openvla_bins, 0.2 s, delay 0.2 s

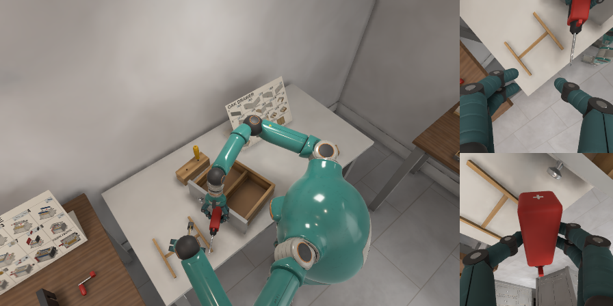R -64 285 1299, -4 81 58, 99 10 -8, 35, tips 0 -23 143, 12 29 147, -12 29 147. L -157 348 1076, -15 30 94, 98 20 9, 50, tips 0 34 146, 12 -33 147, -12 -32 147. Base. Camera 1403, -2 -60 -80

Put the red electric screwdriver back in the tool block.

107 115 125 145 119 126 40 128 128 128 128 128 128 128 128 128 128 128 128 128 128 128 102 128 128 128 128 128 128 128 128 128 128 128 128
